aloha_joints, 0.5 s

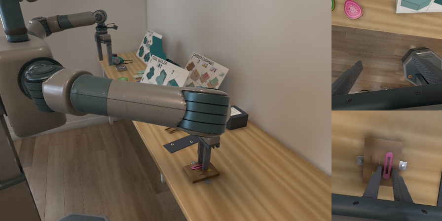R joints 97 63 -121 109 -95 66 62, 529 -414 27, 0 0 -100, 28 96 0, 26. L joints 106 69 -95 105 98 -98 36, 539 459 255, 0 0 -100, 0 -100 0, 128. Torso joints 760. Base. Camera -47 -918 665, 54 70 -46, 79 -61 0
[1.855, 1.206, -1.664, 1.827, 1.713, -1.710, 0.627, 1.00, 1.700, 1.105, -2.111, 1.898, -1.658, 1.148, 1.082, 0.21, 0.760, 0.000, 0.000, 0.000]

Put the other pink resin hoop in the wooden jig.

[1.854, 1.206, -1.664, 1.826, 1.713, -1.709, 0.626, 1.00, 1.761, 1.064, -2.070, 1.912, -1.604, 1.221, 0.918, 0.17, 0.760, 0.000, 0.000, 0.000]
